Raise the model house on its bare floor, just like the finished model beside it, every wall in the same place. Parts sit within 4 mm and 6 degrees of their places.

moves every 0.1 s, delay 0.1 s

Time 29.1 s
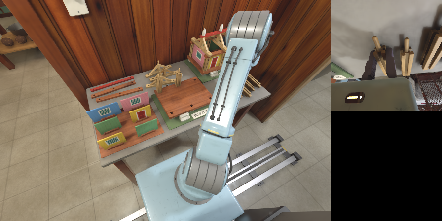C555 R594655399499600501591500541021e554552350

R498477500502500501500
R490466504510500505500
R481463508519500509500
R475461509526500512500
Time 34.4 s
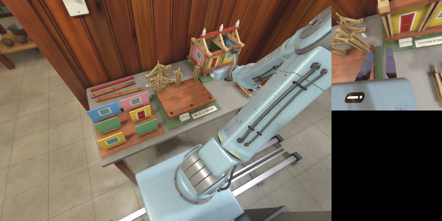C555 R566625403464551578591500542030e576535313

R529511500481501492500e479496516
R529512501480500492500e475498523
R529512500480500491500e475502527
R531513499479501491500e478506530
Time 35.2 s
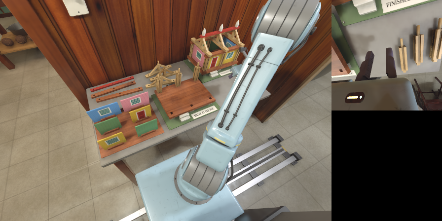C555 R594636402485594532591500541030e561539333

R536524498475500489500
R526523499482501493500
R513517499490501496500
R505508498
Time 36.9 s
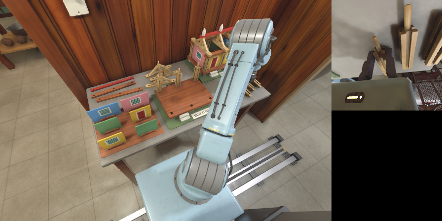C555 R607655401500600500591500541026e560557353

R500500500500500500474
hold
hold
hold
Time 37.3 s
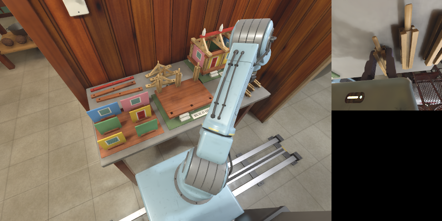C555 R607655401500600500591500541022e560557353

hold
hold
R500489500
R497479499500500501500
R483471495502496506500
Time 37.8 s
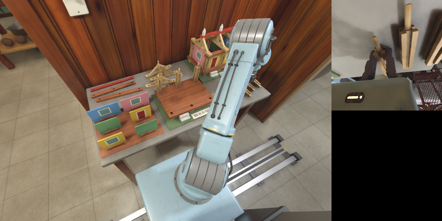C555 R607654401499600500591500541021e559557352

R466470490504491512500
R454469485506488516500
R448473482507486518500e502470466
R444475480507485520500e504473466
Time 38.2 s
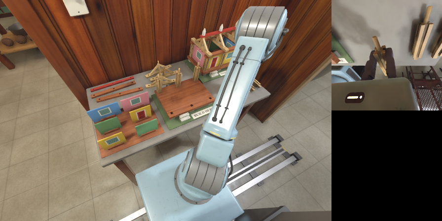C555 R594641397485599505585511551021e558545343

R442475478507484521500
R443477478508484522500
R444477477508483523500
R445478475508483523500
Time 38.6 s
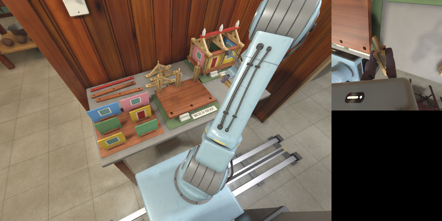C555 R570631388455589509565526571021e558535329

R443478473508482523500
R444480471509482524500
R446482470509481525500
R447483469509481526500
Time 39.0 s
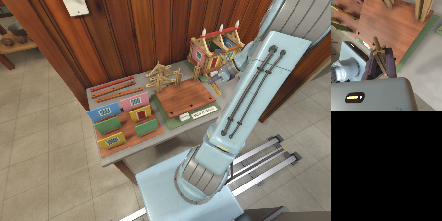C555 R546621377427568503534533588021e558531321

R448486469509481526500e512505499
R450490469509481526500e516510506
R453492469509480526500
R454496469509480526500
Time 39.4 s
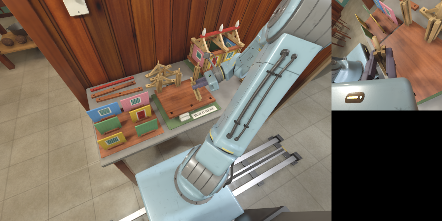C555 R524615363408537487497526597021e562532321

R458501471509481525500
R464507475507484522500
R472512481506487517500
R484513489504492510500
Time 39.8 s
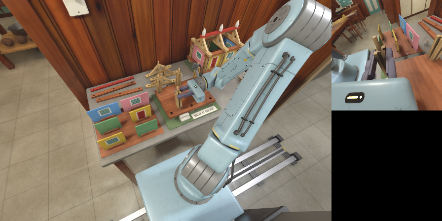C555 R506616351407507464465506593021e569542331

R494513495
R499508499
hold
hold
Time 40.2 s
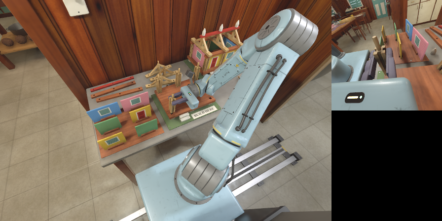C555 R501620348409500458458500591021e571549338

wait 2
R500501500
R500502501
R500503501499501500500
R500503500
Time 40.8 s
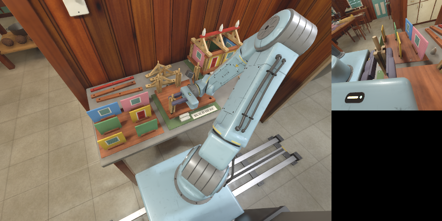C555 R501621348409500458458500591021e571549339

R500503499
R500504500
R500505500
R500507500
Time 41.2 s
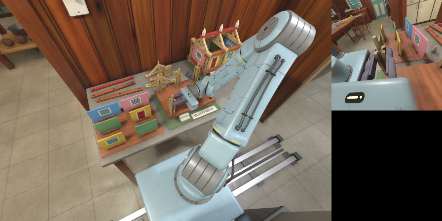C555 R501622348409500459459501591021e572550340

R500508500
R500507500
R500504500
hold
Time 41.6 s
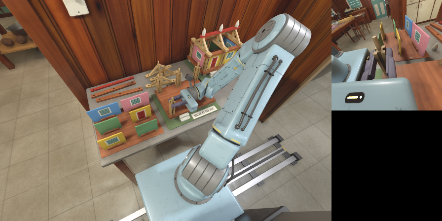C555 R501625348409500459459500591021e573553342

hold
R500501500500500500510
R500501500500500500509
hold
hold
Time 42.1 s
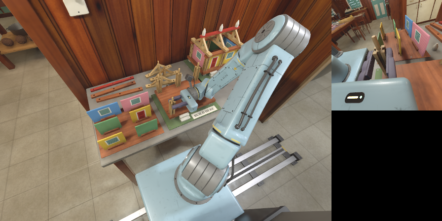C555 R502626348409499459459501591030e573553342

hold
R499499502
R504496505
R513492508
R525489513499502497500e510491483
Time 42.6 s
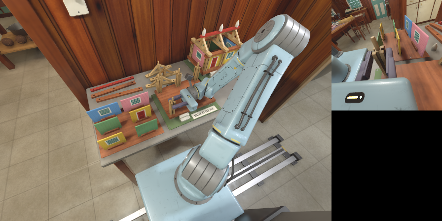C555 R502625349409499459459501591030e573553342

R534486520497507491500e505481475
R543488526494512484500e498474471
R549495531492516478500e492475474
R554501534491518476500
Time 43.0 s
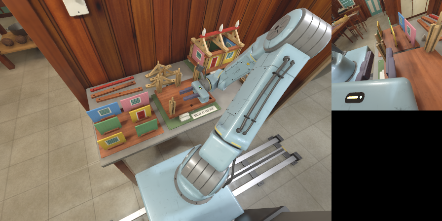C555 R516620358406510468469510594030e574545332

R556504535491519475500
R556507534491519476500
R557509535491519475500
R558511534491519475500
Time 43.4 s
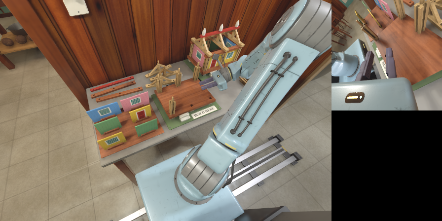C555 R540621372409541490502528596030e570539326

R558513534491519474500
R558515533491519475500
R559516533491519475500e497509516
R558518531491519475500
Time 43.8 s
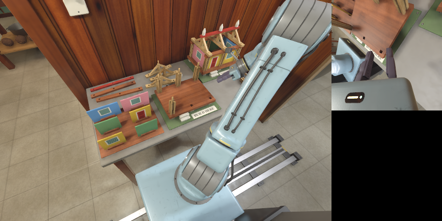C555 R566626387430571505540533585030e566539330

R558519531491518475500
R557521531491518475500
R557523530491518476500
R555523529492517476500
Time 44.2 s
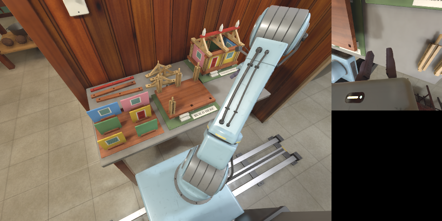C555 R591634400462592508572524566030e565547340

R552524527492516478500
R541522521494513482500
R528521514496509487500
R514515508498505492500
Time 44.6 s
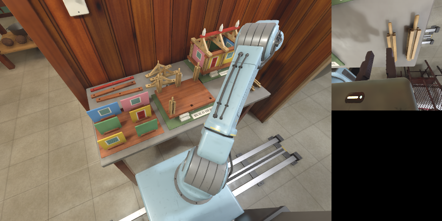C555 R613643410493600502589506545030e564562354

R505509503
hold
hold
hold
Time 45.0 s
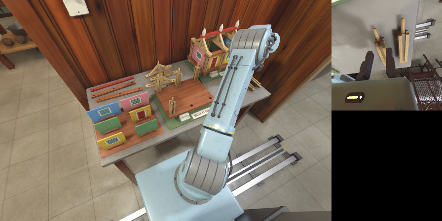C555 R616646412500600500591500541030e564566357

R499509501499499501500
R499517501
R500521500
R499518499500500500496
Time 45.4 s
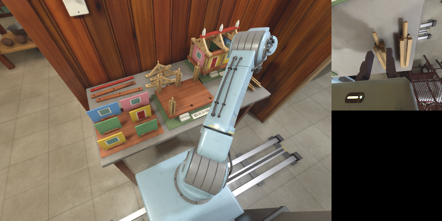C555 R616651412499600499591501542030e565568358

R498511499
R496504499
hold
hold
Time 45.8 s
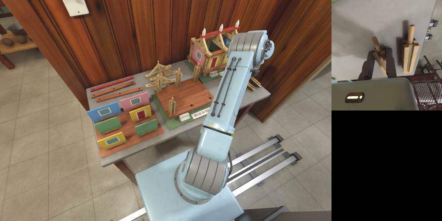C555 R615655412499600499591501542026e565570359

hold
R500499500500500500474
hold
hold
hold
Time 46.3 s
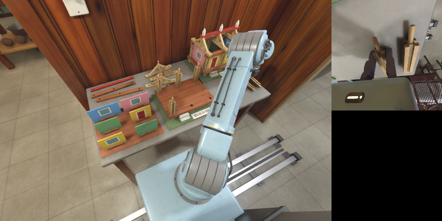C555 R615655412499600499591501542022e565569359

hold
hold
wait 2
R500489500
R497478499501499501500
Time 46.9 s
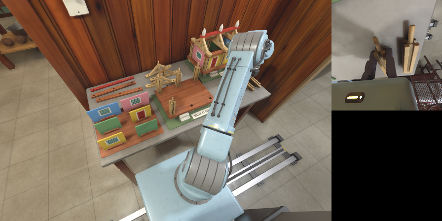C555 R615655412499600499591502542021e565569359

R482469494503494507500e499473483
R465468487505490514500e500464474
R453468482507486518500e500460469
R446471479508483522500
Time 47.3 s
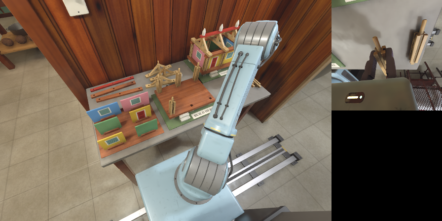C555 R605642409486599505585510551021e564559352

R443472476508482524500
R442473473508482525500
R443474472509481526500
R444475470509480527500
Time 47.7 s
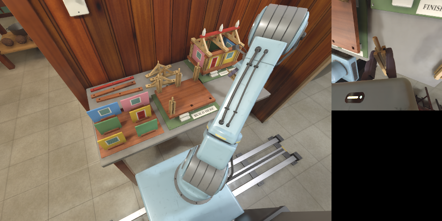C555 R581630398451587508562528574021e564545339

R448477470509480526500
R449478469509480527500
R451481468510480527500
R455484468509480527500e516502489
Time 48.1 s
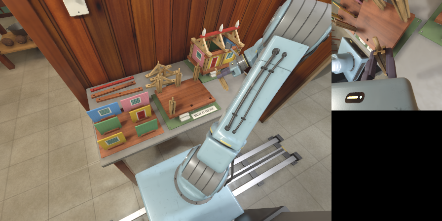C555 R558620385421562500525533591021e567539329

R457487467509480527500e519507493
R459490467509480527500e520511498
R461494469509480527500
R463498469509480527500
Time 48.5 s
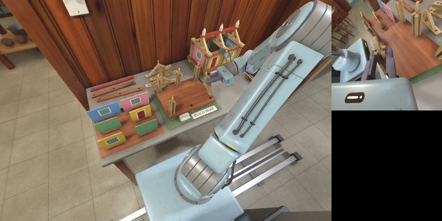C555 R540615371406529480487522597021e574540326

R468504472508482524500
R475510477507485520500
R486514487504490513500
R494514495
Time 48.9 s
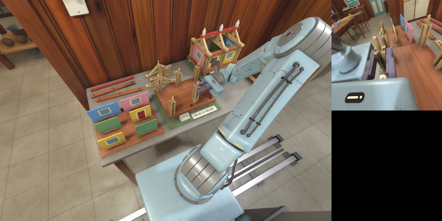C555 R527617360409502459459502591021e582550331

R498508499501499501500
hold
hold
hold
R500502500500501500500
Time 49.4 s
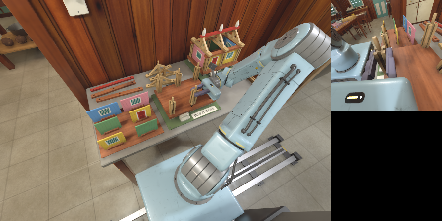C555 R526620360410500457457499590021e584555334

R500503500
R500503500499501500500
R500503501
R500503500
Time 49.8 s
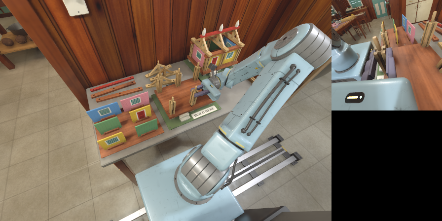C555 R527621360409500459459500591021e584555334

R500504500
R500505500
R500507500
R500508500
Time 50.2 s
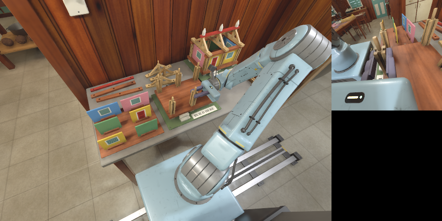C555 R527623360409500459459500591021e585556335

R500507500
R500504500
hold
hold
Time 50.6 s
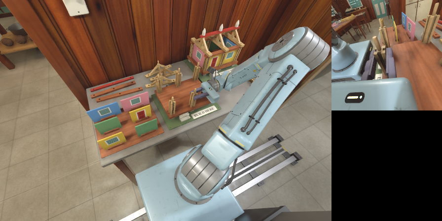C555 R526625360409500459459500591021e585558337

R500502500500500500510
R500502500501500500509
hold
R500500500500500500500
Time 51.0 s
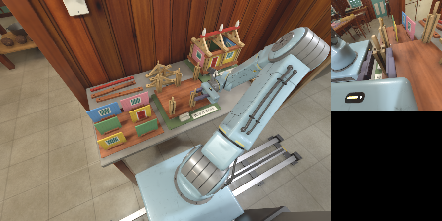C555 R527626360409500459459500591030e585558336

R500499501
R499499502
R503496504
R512493507
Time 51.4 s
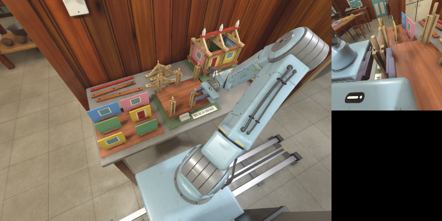C555 R526625361409500459459500591030e585558337

R523489512499502497500
R531486518497507491500
R537488524494512485500
R542495528492516480500
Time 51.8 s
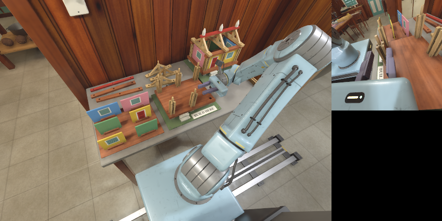C555 R537620367407507465465506594030e586555333

R547502532491518476500e490485493
R548505532491519475500
R549507532490520475500
R550509532490520475500
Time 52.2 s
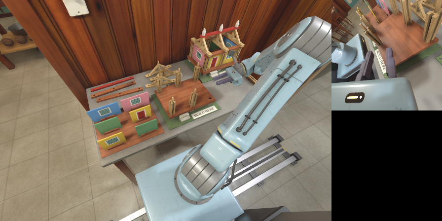C555 R558621380408537487497526596030e582549330

R550511531491519475500
R551513531491519475500
R551515530490519475500
R552517531490520475500
